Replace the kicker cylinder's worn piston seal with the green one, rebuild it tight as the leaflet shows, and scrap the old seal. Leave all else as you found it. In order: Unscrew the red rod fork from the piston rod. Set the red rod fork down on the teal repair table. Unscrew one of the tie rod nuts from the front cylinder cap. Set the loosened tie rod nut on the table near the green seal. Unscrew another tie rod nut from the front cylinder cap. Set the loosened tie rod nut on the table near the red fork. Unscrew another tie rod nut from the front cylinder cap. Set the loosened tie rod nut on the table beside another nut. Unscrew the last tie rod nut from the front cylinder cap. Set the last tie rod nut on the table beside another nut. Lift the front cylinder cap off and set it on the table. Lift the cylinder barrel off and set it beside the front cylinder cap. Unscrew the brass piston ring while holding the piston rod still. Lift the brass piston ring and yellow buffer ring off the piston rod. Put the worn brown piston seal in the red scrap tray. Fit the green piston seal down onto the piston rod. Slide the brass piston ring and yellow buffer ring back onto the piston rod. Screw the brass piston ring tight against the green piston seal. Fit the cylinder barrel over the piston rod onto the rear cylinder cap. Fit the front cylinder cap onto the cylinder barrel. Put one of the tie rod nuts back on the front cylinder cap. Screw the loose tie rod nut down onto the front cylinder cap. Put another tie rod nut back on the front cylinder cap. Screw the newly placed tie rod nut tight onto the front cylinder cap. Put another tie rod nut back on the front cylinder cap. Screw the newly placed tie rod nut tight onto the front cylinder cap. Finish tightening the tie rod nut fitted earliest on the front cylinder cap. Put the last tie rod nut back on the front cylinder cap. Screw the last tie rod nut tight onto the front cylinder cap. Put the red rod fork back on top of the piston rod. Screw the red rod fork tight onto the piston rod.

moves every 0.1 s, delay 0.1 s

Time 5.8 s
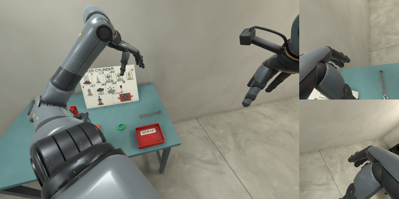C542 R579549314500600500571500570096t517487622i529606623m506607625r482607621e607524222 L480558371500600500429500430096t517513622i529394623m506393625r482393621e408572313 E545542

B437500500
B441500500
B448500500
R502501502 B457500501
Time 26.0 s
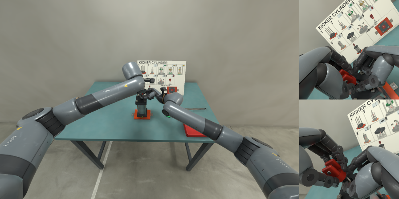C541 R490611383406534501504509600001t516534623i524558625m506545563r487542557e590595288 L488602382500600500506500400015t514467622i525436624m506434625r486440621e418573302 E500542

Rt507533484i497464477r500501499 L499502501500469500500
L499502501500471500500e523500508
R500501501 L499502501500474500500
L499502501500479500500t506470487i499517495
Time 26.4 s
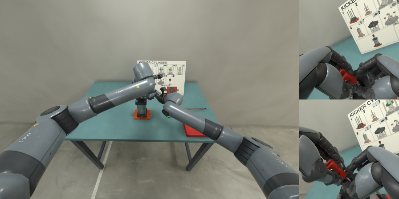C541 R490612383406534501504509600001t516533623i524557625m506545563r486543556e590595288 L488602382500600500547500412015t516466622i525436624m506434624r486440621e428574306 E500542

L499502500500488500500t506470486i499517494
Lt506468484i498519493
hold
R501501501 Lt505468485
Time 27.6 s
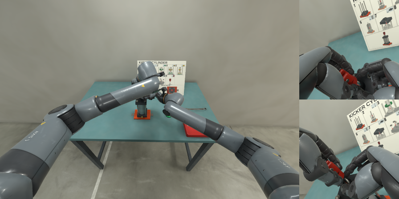C542 R492611383406534502505508600008t516530623i525562625m506545564r486543556e591594287 L488602382500600500555500416024t518471623i526431625m506431625r486436621e430574306 E500542

R520489499t501488500i501512500m500498507r500499506e520482500 L495499500500513500500i501492500m500495500r499491500
R530484499t501492500m500499508r500499505e528472499 L492500500500520500500t499505500i500498500m500499500e475497493
R537481498500499499500m500500506r500499505e532465496 L490499501500525500500i500502500m500502500
R540484495502497491500r500499504 L489499501500527500500
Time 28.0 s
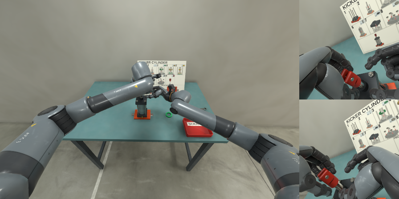C542 R504605383406535502505508600023t517519623i526573625m506543573r487541563e602584286 L485602382500600500530500405037t517480623i526426625m506426625r485427621e421573303 E500542

R539492491503494483500m500500502r500499503 L490499500500525500500
R533500488504492477500m500500501 L492499500500519500500
R525507487505491473500r500500501 L494500502500513500500
R520511486506491472500 L496500507500507499500
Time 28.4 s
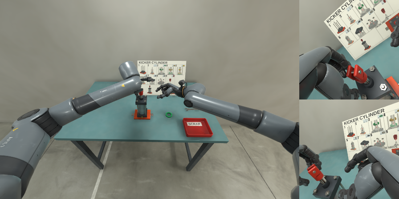C542 R519605378422562496496501600024t517518623i526574625m506544574r487540566e612566284 L481602383499600500500500400036t517479623i526427625m506427625r485427621e413572300 E500542

R519512486506491472500 L499499512
R519512485505491471500 L508499509
R518512485505490471500e502482501 L517500502
R518513485506491472500e502484500 L520500498
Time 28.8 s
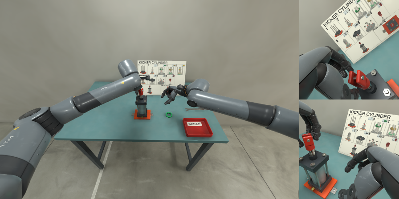C542 R528611372455589494482497598024t517518623i526574625m506544574r487540567e614558283 L484602386500600500498500400036t517480623i526427625m506427625r485427621e416572302 E500542

R517512486506491473500e501489500 L519500498
R515511488504492476500 L521499501500500500500
R514510490504494480500 L522500501t503496500
R510509492503495485500 L525500488t503495500
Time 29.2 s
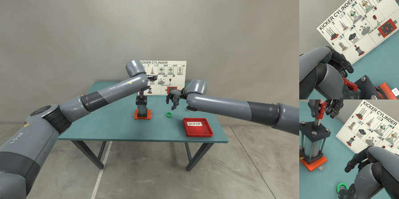C542 R536616367490599499470498595024t517518623i526574625m506544574r487540567e615555283 L493601386500600500498500400037t516481623i526427625m506427625r485427621e422572305 E500542

R506506495502497489500 L523500473t501498500
R502501497 L503500476e491502496
R500499498500499498500 L482499489
L470500498
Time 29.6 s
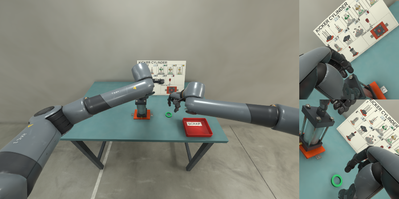C542 R538618365500600500467500594024t517518623i526574625m506544574r487540567e614555283 L495601378500600501498501400035t517479623i526427625m506427625r484420622e419573303 E500542

R497500500 L466501500r501508499
L465501499r501509498
L467501501m500508498r500503499
L477499514m500506498r500499500
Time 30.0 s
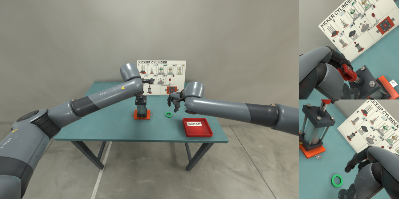C542 R538618365500600500467500594024t517518623i526574625m506544574r487540567e614555283 L482602378500600500498500400038t517479623i526421625m506427625r485429620e411573298 E500542

L492499526i499508499m500501500r500498501
L508500521i500502499
R503502501 L519502508i500501500
L521500500i500499500
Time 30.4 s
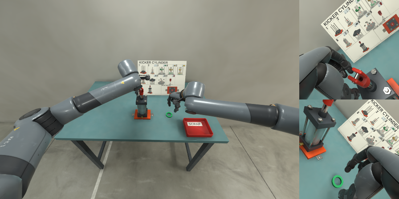C542 R538618365500600500467500594024t517518623i526574625m506544574r487540567e614555283 L484602386500600499498499400035t517479623i526428624m506428625r485427621e416572301 E500542

L519498497e512497506
L520498500e514496507
L522499502e515497507
L525500488t502495500
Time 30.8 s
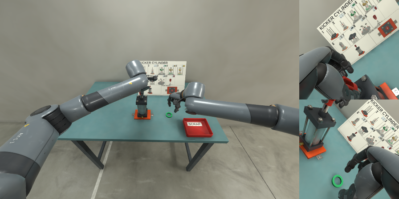C541 R538618365500600500467500594024t517518623i526574625m506544574r487540567e614555283 L493602386500600500498500400037t517481623i526428624m506428625r485427621e422571305 E500542

L525500473
L515500477t500499500
L504499490t500501500
R499499500 L499500499
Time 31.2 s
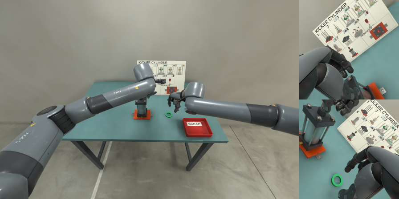C541 R538618365500600500467500594024t517518623i526574625m506544574r487540567e614555284 L499601378500600500498500400034t517478623i526428624m506428625r485426621e423573305 E500542

R499500501 L499501501
Lr500501499
hold
hold
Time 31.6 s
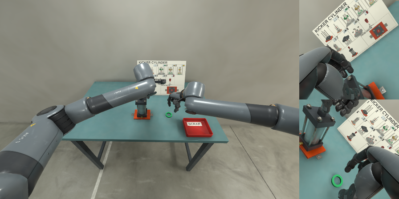C542 R538618365500600500467500594024t517518623i526574625m506544574r487540567e614555283 L499602378500600500498500400035t517479623i526428624m506428625r485427621e423573304 E500542

L499500499
hold
R501500500 L500500500
Lr500500501
hold
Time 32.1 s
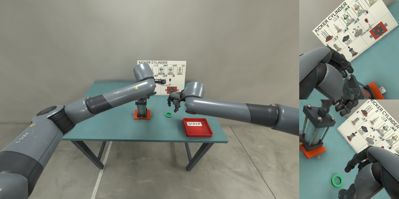C542 R538618365500600500467500594024t517518623i526574625m506544574r487540567e614555283 L499602378500600500498500400035t517479623i526428624m506428625r485427620e423573304 E500542

L494500499
L483500499
L473501499
L467501499r500505499
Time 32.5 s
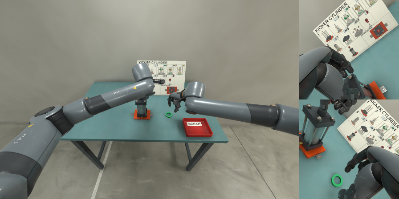C542 R538618365500600500467500594024t517518623i526574625m506544574r487540567e613555283 L495602378500600500498500400035t517479623i526428624m506428625r485421622e418573302 E500542

R497499499 L466500498r501508498
L465500498r500506499
R498499499 L473500507m500508498r500501500
R499499499 L485500521i499508499m500502499r500499500e501493503
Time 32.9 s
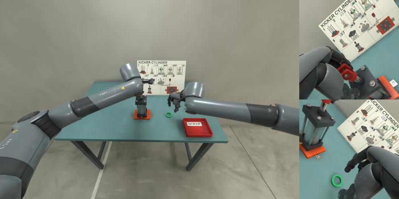C542 R538618365500600500467500594024t517518623i526574625m506544574r487540567e614555283 L482602378500600500498500400038t517479623i526422625m506427625r485429621e411574298 E500542

L500499525i500504500r500498500
R502501500 L514500514i500501500
L521501502
R501499499 L520499497i500499500
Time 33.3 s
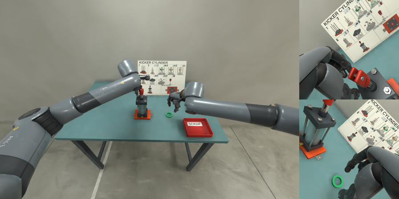C542 R538618365500600500467500594024t517518623i526574625m506544574r487540567e614555283 L484602386500600499498499400035t517479623i526428624m506428624r485427621e417572302 E500542

L520498499
L521499503
L524500496t502496500
L526500479
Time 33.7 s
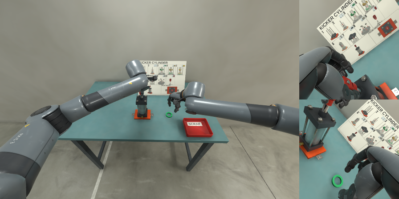C542 R538618365500600500467500594024t517518623i526574625m506544574r487540567e614555283 L493602386500600500498500400037t517481624i526427624m506428624r485427621e423572305 E500542

L514500473t500498500
L492499482e486501494
L476500493t499501500e479498492
R498500500 L468500498r501506499
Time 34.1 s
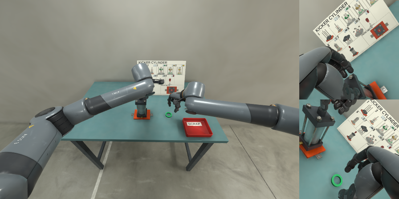C542 R538618365500600500467500594024t517518623i526574625m506544574r487540567e614555283 L495602378500600500498500400034t517478624i526427624m506428624r484420622e418573302 E500542

L467500499t500501500r501509499
L464500499r501507499
L471500507m500508499r500502500
R498499499 L482501522i499509500r500499500
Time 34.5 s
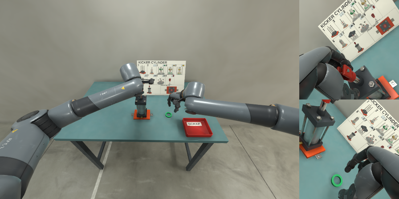C542 R538618365500600500467500594024t517518623i526574625m506544574r487540567e614555283 L482602378500600500498500400039t517479624i526421625m506427624r485429621e410573298 E500542

L500500525m500501500
R502501501 L515500514i500501500m500499500r500498500
R503500500 L522500503
L520499498
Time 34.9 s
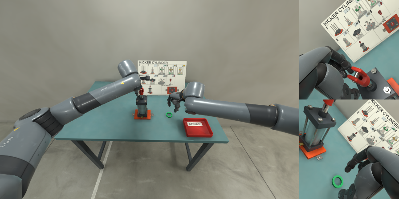C542 R538618365500600500467500594024t517518623i526574625m506544574r487540567e614555283 L484602386500600499498499400035t517479624i526428625m506428624r485427621e417572302 E500542

L519499498
R500500500 L521499502t502496500
L524500496t502496500e513497506
L526501479t502495499
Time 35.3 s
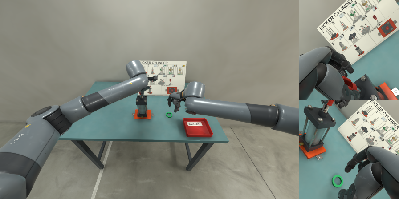C542 R538618365500600500467500594024t517518623i526574625m506544574r487540567e615555283 L493602386500600500498500400037t516481624i526428625m506428624r485427621e423572305 E500542

L514499473t501499500
L491499483
R498499499 L475499494t499501500
L468500499r501506499
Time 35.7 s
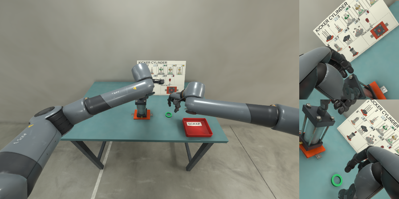C542 R538618365500600500467500594024t517518623i526574625m506544574r487540567e614555283 L495602378500600500498500400035t517479624i526428625m506428624r484420622e418574302 E500542

R498499499 L467500499r501509499
R498499499 L464501499r501507499
L471501507m500508499r500501500
R498499499 L482501522i499508499r500499500
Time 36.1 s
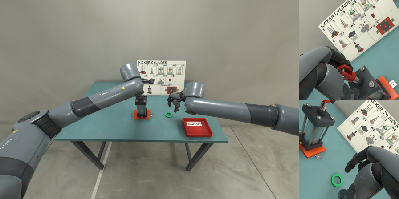C542 R538618365500600500467500594024t517518623i526574625m506544574r487540567e614555283 L482602378500600500498500400038t517479623i526422625m506426624r485429621e410574298 E500542

L495500526m500501500
R503501501 L502500515i500501500m500499500e507494506
Lr500499500
Li500499500
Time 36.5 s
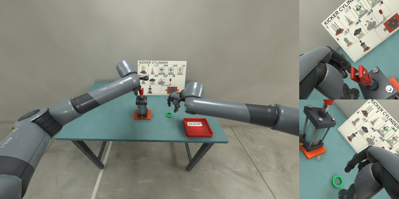C542 R538619365500600500467500594024t517518623i526574625m506544574r487540567e614555283 L480602386500600499498499400034t517479623i526428624m506428624r485428621e413572300 E500542

hold
R499499499
hold
L501500501
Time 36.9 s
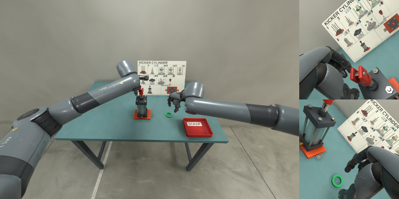C542 R538618365500600500467500594024t517518623i526574625m506544574r487540567e614555283 L480602386500600500498500400035t517479623i526427624m506428624r485427621e414572300 E500542

L501500501
L500500500
hold
hold
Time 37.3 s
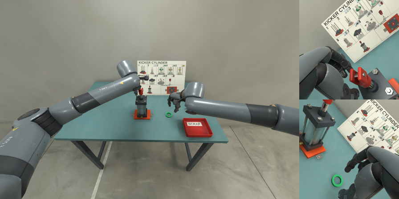C542 R538618365500600500467500594024t517518623i526574625m506544574r487540567e614555283 L480602386500600500498500400035t517479623i526427624m506428624r485427621e414572301 E500542

L509500499
L517500499
L521499498
L520499498
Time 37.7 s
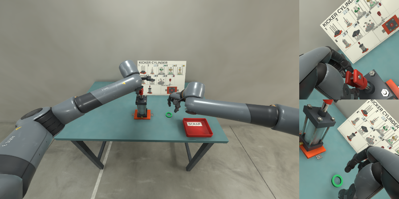C542 R538618365500600500467500594024t517518623i526574625m506544574r487540567e614555283 L485602386500600500498500400036t516480623i526427624m506428624r485427621e418572302 E500542

L521500501t502498500
L521500502t502496500
L524500488t502496500
L522500473t501499500
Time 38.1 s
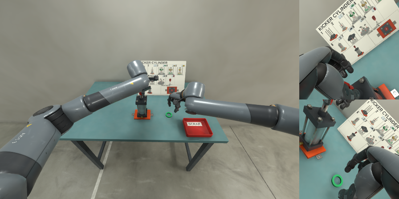C542 R538618365500600500467500594024t517518623i526574625m506544574r487540567e614555283 L494602385500600500499500400036t517479624i526427624m506427624r485427621e423573304 E500542

L504499476
L483499489t499501500e482500493
L471500498e477498491
R498500501 L468502499r501507499e477499490
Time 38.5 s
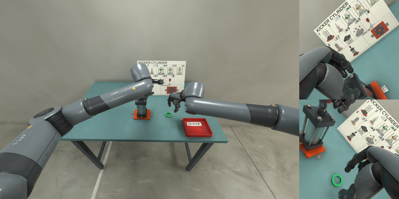C542 R538618365500600500467500594024t517518623i526574625m506544574r487540567e614555283 L493602378500600501498501400035t517479624i526427624m506427624r485421621e417573302 E500542

L467501499r501507499
L469501501m500507499r500502500
L479501514i499506500
L493500526i499506500m500501500
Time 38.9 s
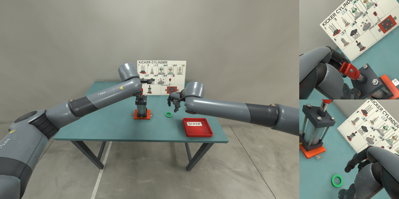C542 R538618365500600500467500594024t517518623i526574625m506544574r487540567e614555283 L481602379500600500498500400037t517479624i526425625m506427624r485428621e411573299 E500542

R502501500 L509499522i500502500r500499500
L518501508
L520500499i500499500
L518499497
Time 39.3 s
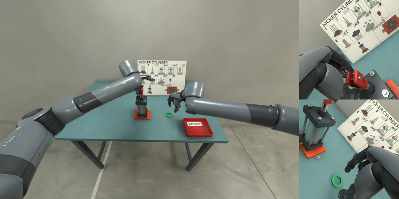C542 R538618365500600500467500594024t517518623i526574625m506544574r487540567e614555283 L485602386500600499498499400036t515481624i526428625m506428624r485427621e417572302 E500542

L520499500t502497500
R500500501 L522499502t502496500
L524501488t502496500e510499504
L523500473t501499500
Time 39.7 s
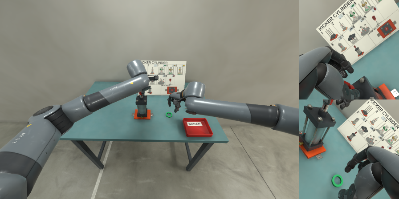C542 R538618365500600500467500594024t517518623i526574625m506544574r487540567e614555283 L494602385500600500498500400035t517479624i526428625m506428624r485427621e423572304 E500542

L504499476
L483499488
L470500498t499500500
R498500501 L467502500r501507499
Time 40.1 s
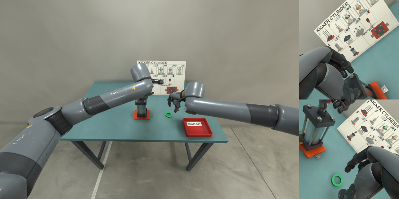C542 R538618365500600500467500594024t517518623i526574625m506544574r487540567e614555283 L493602378500600501498501400035t517479624i526428625m506428625r485421621e417574302 E500542

L467502500r501507499
L470501499r500503500
L482500506m500503499r500500501
L499499512i499506499m500501500r500499500
